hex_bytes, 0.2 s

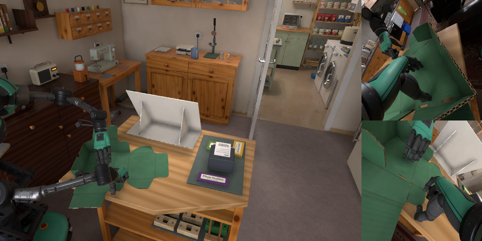R -252 777 772, 6 99 12, 7 -12 99, 28, tips 16 18 106, 16 77 108, 6 44 74, -10 40 66, -22 39 60. L -366 774 948, 10 100 -1, -19 3 98, 83, tips 12 5 123, 23 -92 125, 4 -93 125, -13 -95 122, -27 -94 107. Base. Camera 791, 2 49 87, 100 -3 0

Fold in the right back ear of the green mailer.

8717B588C81B7F989AB648008008008008008008008008008008008008008008008008008008008008004BE80080E7FD8017EF7FA800800800800800800800800800800800800
